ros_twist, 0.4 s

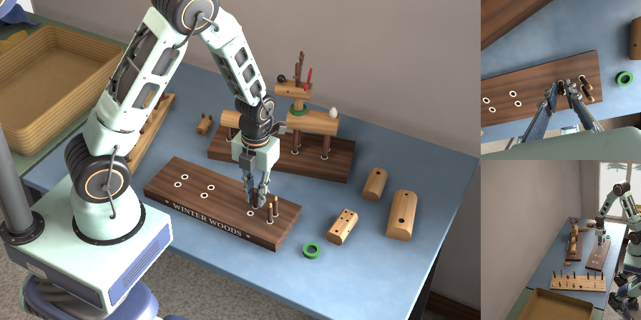R 355 -161 67, -1 0 -100, 2 -100 0, 19. Base. Camera -602 -708 1208, 63 38 -68, 51 -86 -2

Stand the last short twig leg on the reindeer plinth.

twist: {linear: {x: -0.001, y: -0.001, z: 0.014}, angular: {x: 0.00, y: 0.00, z: 0.00}}
gripper: {position: 0.028}
cmd_vel: {linear: {x: 0.000, y: 0.000}, angular: {z: 0.000}}
